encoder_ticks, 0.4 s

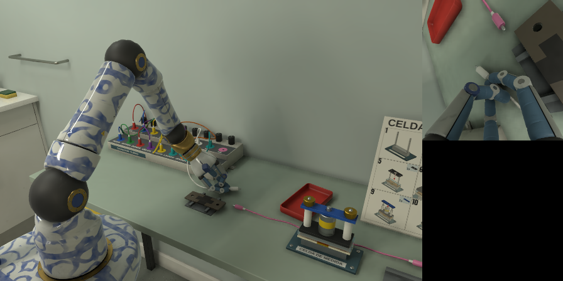R joints -5 43 4 108 -71 45 -42, 557 -92 15, 22 -61 -76, -25 72 -65, 8, tips 0 21 117, 7 -3 142, -6 -3 142. Torso joints 537. Base. Camera -259 -603 626, 75 52 -41, 55 -83 -5
1991,2533,2089,3279,1245,2559,1565,8,0,21,117,7,-3,142,-6,-3,142,537,0,0,2048

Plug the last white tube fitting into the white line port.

1991,2533,2089,3279,1245,2559,1565,9,0,21,117,-7,-4,134,7,-4,134,537,0,0,2048
